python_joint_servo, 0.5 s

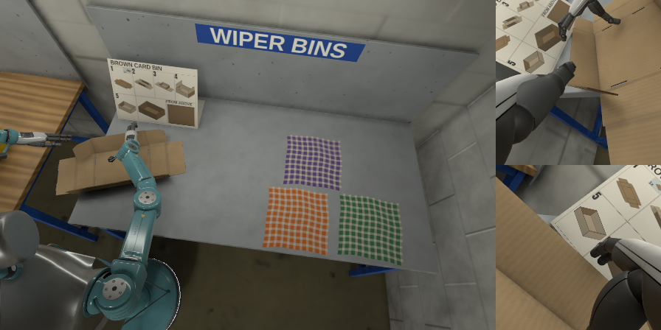R joints 78 -6 -83 41 38 -36 43, 685 76 856, 22 10 -97, 89 39 24, 96, tips 15 -36 106, 21 130 107, 4 130 108. L joints 42 51 -11 86 77 -84 -32, 528 384 927, -6 -6 -100, -75 66 1, 27, tips 55 -104 74, 26 -141 100, 4 -150 106. Torso joints 281. Base. Camera 140 -542 1978, 44 5 -90, 21 -98 5
right.servo_j([1.359, -0.103, -1.457, 0.719, 0.657, -0.633, 0.747])
right.gripper.move(0.096)
right.move_thumb(0.015, -0.036, 0.106)
right.move_index(0.021, 0.130, 0.107)
right.move_middle(0.004, 0.130, 0.108)
left.servo_j([0.736, 0.884, -0.194, 1.494, 1.351, -1.470, -0.556])
left.gripper.move(0.027)
left.move_thumb(0.055, -0.104, 0.074)
left.move_index(0.026, -0.141, 0.100)
left.move_middle(0.004, -0.150, 0.106)
torso.move(0.281)
base.move(0.000, 0.000, 0.000)

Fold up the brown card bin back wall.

right.servo_j([1.339, -0.102, -1.490, 0.709, 0.641, -0.600, 0.781])
right.move_thumb(0.016, -0.036, 0.106)
left.move_thumb(0.055, -0.104, 0.075)
left.move_index(0.027, -0.144, 0.096)
left.move_middle(0.004, -0.153, 0.102)
